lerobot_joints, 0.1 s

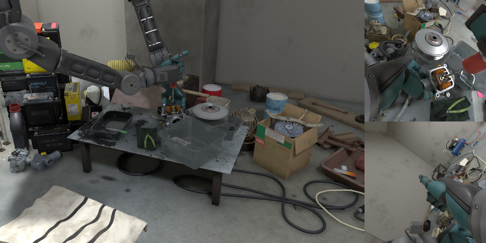R joints -1 -10 -21 60 163 -30 -85, 503 94 245, 40 91 4, 91 -40 3, 0, tips 67 94 80, 22 42 66, 5 43 66, -12 38 61. L joints 58 15 -136 52 57 9 115, 475 63 58, -28 -69 -66, -89 -8 46, 24, tips 15 -19 124, 15 -74 125, 6 -43 74, -10 -40 66. Torso joints 9. Base. Camera 459 -1126 639, 4 89 -46, 100 -4 2
{"right_j1.pos": -0.9, "right_j2.pos": -10.1, "right_j3.pos": -21.3, "right_j4.pos": 59.9, "right_j5.pos": 163.4, "right_j6.pos": -30.2, "right_j7.pos": -84.9, "right_grip.pos": 0, "right_thumb_x.pos": 66.8, "right_thumb_y.pos": 94.4, "right_thumb_z.pos": 79.7, "right_index_x.pos": 22.4, "right_index_y.pos": 42.3, "right_index_z.pos": 65.9, "right_middle_x.pos": 4.9, "right_middle_y.pos": 42.8, "right_middle_z.pos": 65.8, "right_ring_x.pos": -11.6, "right_ring_y.pos": 38.3, "right_ring_z.pos": 61.2, "left_j1.pos": 57.6, "left_j2.pos": 15.0, "left_j3.pos": -136.3, "left_j4.pos": 52.2, "left_j5.pos": 56.6, "left_j6.pos": 9.0, "left_j7.pos": 115.4, "left_grip.pos": 25, "left_thumb_x.pos": 15.2, "left_thumb_y.pos": -19.2, "left_thumb_z.pos": 124.4, "left_index_x.pos": 15.0, "left_index_y.pos": -74.2, "left_index_z.pos": 125.2, "left_middle_x.pos": 6.3, "left_middle_y.pos": -43.0, "left_middle_z.pos": 73.7, "left_ring_x.pos": -9.8, "left_ring_y.pos": -40.4, "left_ring_z.pos": 66.0, "t1.pos": 8.8, "forward.pos": 0.0, "left.pos": 0.0, "turn_left.pos": 0.0}

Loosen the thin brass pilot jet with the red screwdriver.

{"right_j1.pos": -0.7, "right_j2.pos": -10.2, "right_j3.pos": -21.2, "right_j4.pos": 59.5, "right_j5.pos": 163.4, "right_j6.pos": -30.4, "right_j7.pos": -85.0, "right_grip.pos": 0, "right_thumb_x.pos": 64.1, "right_thumb_y.pos": 95.8, "right_thumb_z.pos": 80.0, "right_index_x.pos": 23.0, "right_index_y.pos": 44.1, "right_index_z.pos": 61.9, "right_middle_x.pos": 4.9, "right_middle_y.pos": 45.4, "right_middle_z.pos": 61.4, "right_ring_x.pos": -11.7, "right_ring_y.pos": 40.5, "right_ring_z.pos": 57.5, "left_j1.pos": 57.6, "left_j2.pos": 15.0, "left_j3.pos": -136.4, "left_j4.pos": 52.1, "left_j5.pos": 56.6, "left_j6.pos": 9.0, "left_j7.pos": 115.4, "left_grip.pos": 25, "left_thumb_x.pos": 15.4, "left_thumb_y.pos": -19.4, "left_thumb_z.pos": 124.5, "left_index_x.pos": 14.9, "left_index_y.pos": -74.1, "left_index_z.pos": 125.2, "left_middle_x.pos": 6.3, "left_middle_y.pos": -43.1, "left_middle_z.pos": 73.9, "left_ring_x.pos": -9.8, "left_ring_y.pos": -40.4, "left_ring_z.pos": 66.2, "t1.pos": 8.8, "forward.pos": 0.0, "left.pos": 0.0, "turn_left.pos": 0.0}
